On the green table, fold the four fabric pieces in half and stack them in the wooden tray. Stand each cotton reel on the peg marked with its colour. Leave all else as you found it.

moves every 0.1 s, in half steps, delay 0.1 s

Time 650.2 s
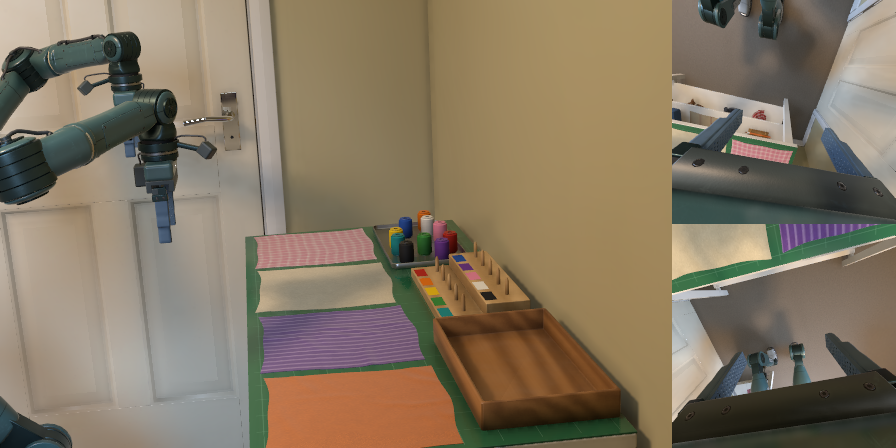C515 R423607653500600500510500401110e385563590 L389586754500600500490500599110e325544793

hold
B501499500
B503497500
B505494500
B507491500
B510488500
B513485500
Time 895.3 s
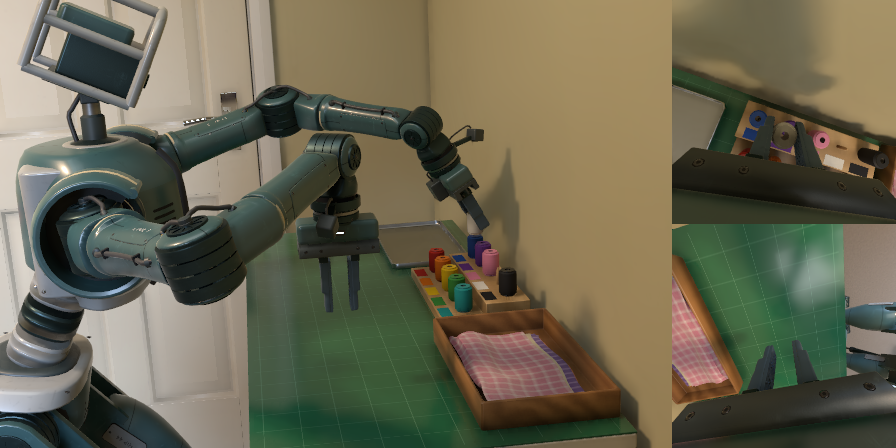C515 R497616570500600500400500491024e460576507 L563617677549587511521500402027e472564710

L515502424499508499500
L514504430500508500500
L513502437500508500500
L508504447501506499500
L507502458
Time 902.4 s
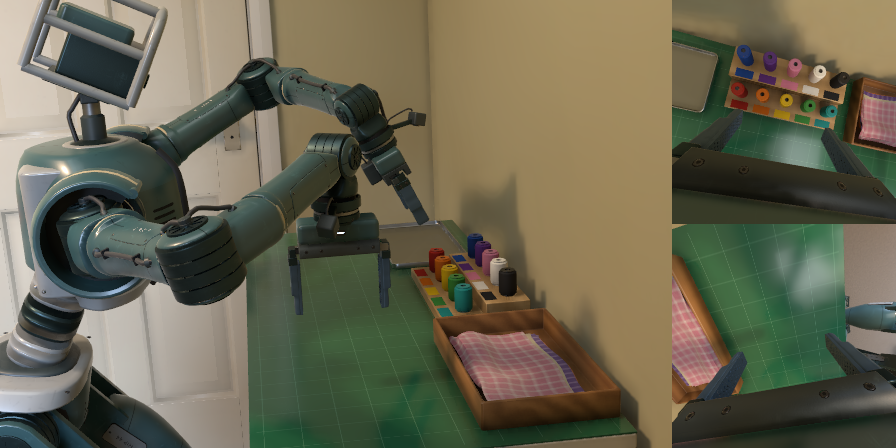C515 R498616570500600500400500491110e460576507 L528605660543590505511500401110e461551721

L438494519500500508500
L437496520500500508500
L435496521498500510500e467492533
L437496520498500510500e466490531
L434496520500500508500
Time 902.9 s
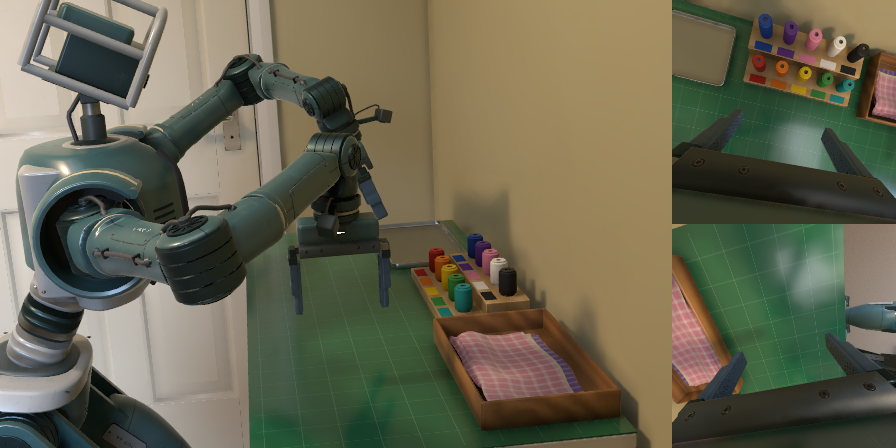C515 R498616570500600500400500491110e460576507 L511603666536593504511500401110e453549731

L433498521498500510500
L433498521498498510500
L430498521500500511500
L434500520500500511500
L460500512
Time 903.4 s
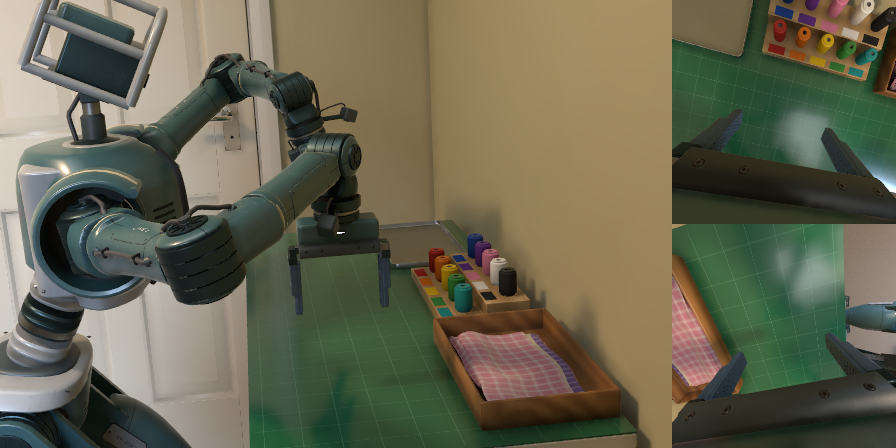C515 R498616570500600500400500491110e460576507 L492603673528596503511500401110e443551740

L488500505500500503500
Le497494497
hold
hold
hold
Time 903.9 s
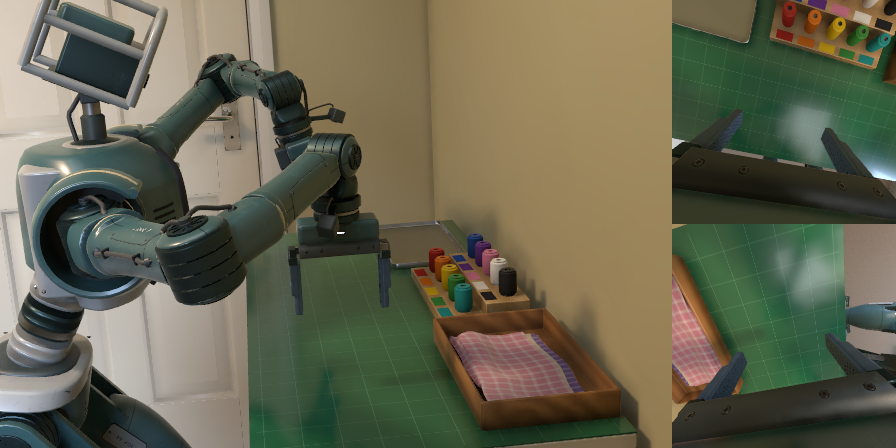C515 R498616570500600500400500491110e460576507 L489603674526597503511500401110e442550740

hold
hold
hold
hold
hold
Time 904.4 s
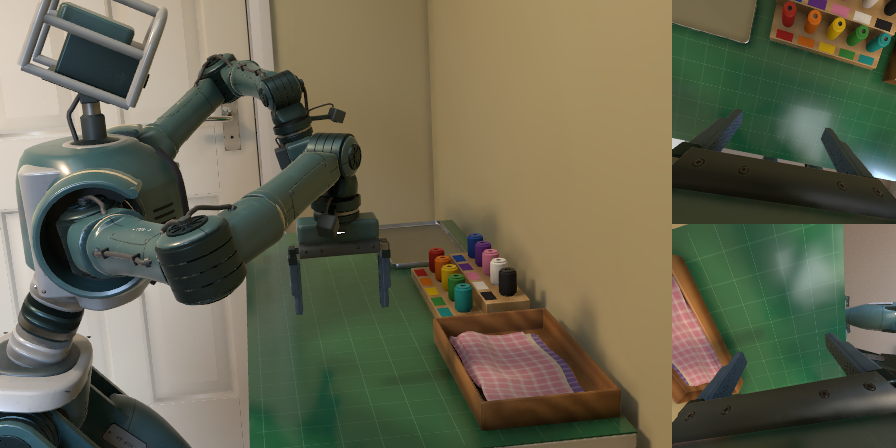C515 R498616570500600500400500491110e460576507 L489603674526597503511500401110e442550740

hold
hold
hold
hold
hold
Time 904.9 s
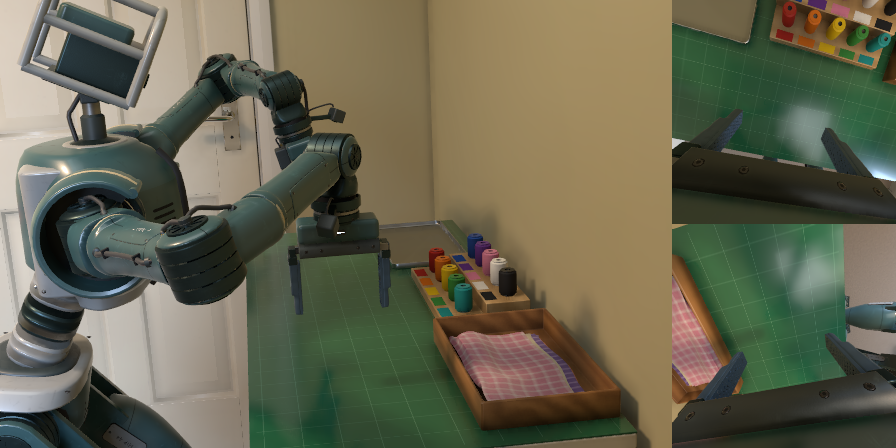C515 R498616570500600500400500491110e460576507 L489603674526597503511500401110e442550740

done
